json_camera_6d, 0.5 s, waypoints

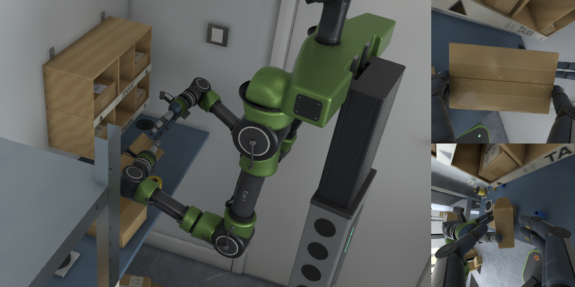R -209 -40 1894, -67 73 -14, -5 15 99, 52, tips 0 -35 145, 12 34 147, -12 34 147. L -257 59 1866, -23 -2 97, 67 -73 15, 126, tips 0 88 137, 12 -88 138, -12 -89 137. Base. Camera 1320, 11 -81 -57
{"right": {"position": [-0.209, -0.040, 1.894], "rotation": [-0.741, -0.669, 0.062, -0.051, 0.147, 0.988], "gripper": 0.052, "thumb": [0.000, -0.035, 0.145], "index": [0.012, 0.034, 0.147], "middle": [-0.012, 0.034, 0.147]}, "left": {"position": [-0.257, 0.059, 1.866], "rotation": [-0.705, -0.687, -0.178, 0.671, -0.727, 0.146], "gripper": 0.126, "thumb": [0.000, 0.088, 0.137], "index": [0.012, -0.088, 0.138], "middle": [-0.012, -0.089, 0.137]}, "base": [0.000, 0.000, 0.000]}

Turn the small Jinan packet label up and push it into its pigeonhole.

{"right": {"position": [-0.247, 0.005, 1.885], "rotation": [-0.741, -0.669, 0.063, -0.051, 0.150, 0.987], "gripper": 0.020, "thumb": [0.000, -0.014, 0.140], "index": [0.012, 0.017, 0.143], "middle": [-0.012, 0.017, 0.144]}, "left": {"position": [-0.257, 0.059, 1.866], "rotation": [-0.704, -0.687, -0.178, 0.672, -0.726, 0.146], "gripper": 0.126, "thumb": [0.000, 0.055, 0.149], "index": [0.012, -0.063, 0.148], "middle": [-0.012, -0.059, 0.149]}, "base": [0.000, 0.000, 0.000]}
